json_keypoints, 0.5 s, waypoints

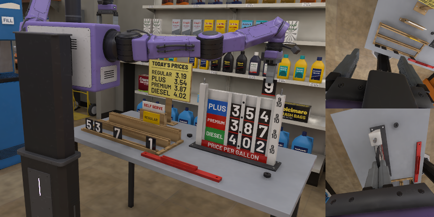R 412 -723 377, 0 0 -100, -98 18 0, 5. L 530 180 563, 0 0 -100, 0 -100 0, 94. Base. Camera -872 -810 558, 88 39 -26, 42 -91 4
{"right": {"points": [412.2, -723.6, 497.1, 424.8, -725.7, 377.1, 399.8, -721.1, 377.1]}, "left": {"points": [530.1, 179.7, 683.5, 530.1, 122.7, 563.4, 530.1, 236.7, 563.5]}, "base": [0.0, 0.0, 0.000]}

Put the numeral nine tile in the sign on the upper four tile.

{"right": {"points": [412.3, -723.6, 472.1, 424.9, -725.8, 352.1, 399.8, -721.0, 352.1]}, "left": {"points": [529.3, 180.9, 683.0, 529.3, 123.9, 562.9, 529.3, 237.9, 563.0]}}
